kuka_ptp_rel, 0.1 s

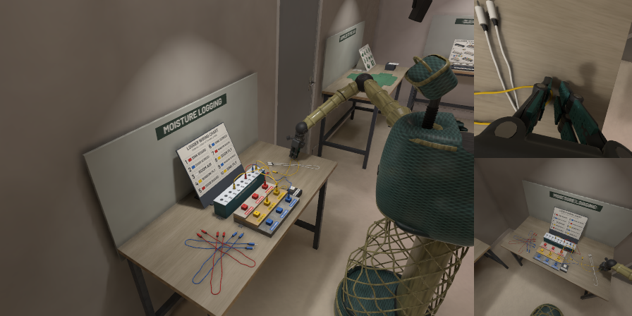R joints 119 57 33 106 84 49 63, 728 -432 38, 21 -5 -98, -26 -96 -1, 17. Torso joints 728. Base. Camera 300 1427 1166, 37 -77 -52, -91 -40 -5

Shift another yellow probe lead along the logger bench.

PTP_REL {A1 -0.43, A2 -0.28, A3 0.02, A4 -0.22, A5 -0.15, A6 -0.30, A7 0.22}
